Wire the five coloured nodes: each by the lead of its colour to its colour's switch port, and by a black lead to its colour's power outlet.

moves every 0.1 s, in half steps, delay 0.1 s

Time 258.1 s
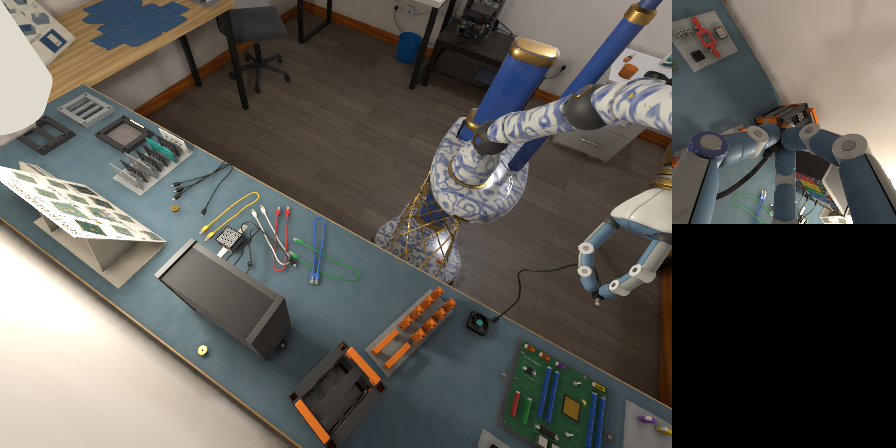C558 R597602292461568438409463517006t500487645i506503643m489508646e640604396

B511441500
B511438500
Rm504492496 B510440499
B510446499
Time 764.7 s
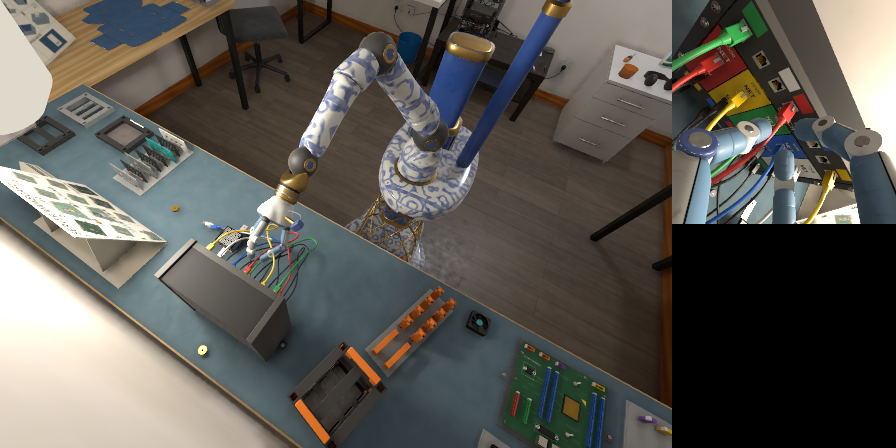C558 R464674340456554428412458522026t500479647i518510647m482510647e538605445

R531402549
R524398541
R521402531m500500501
R517416522e543480522
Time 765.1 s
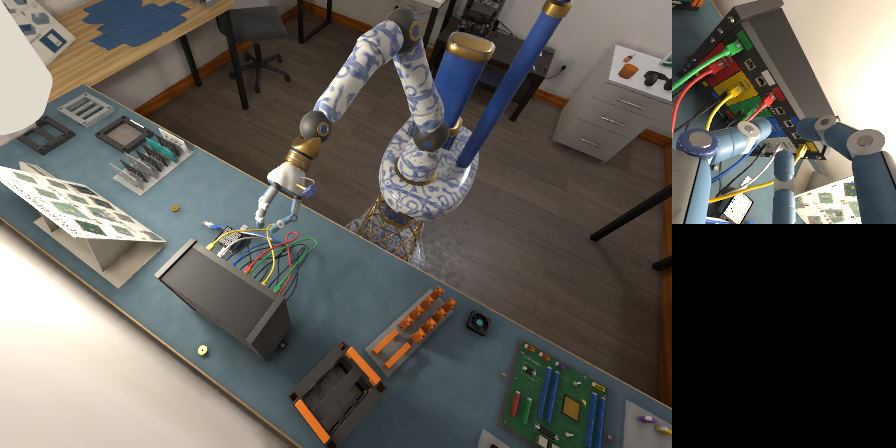C558 R470657349455554429412458523026t500479647i518510646m483510646e549598451

R511434516e530488516
R504454512e521492508
R504472505e512496503
R502486501e503498502
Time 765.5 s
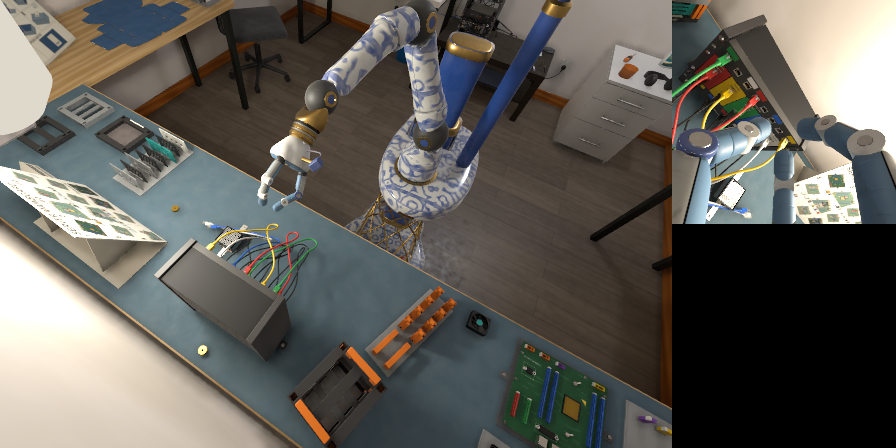C558 R472642353456554429412458522026t500479647i518511646m482510647e557594454

hold
hold
hold
B500498500
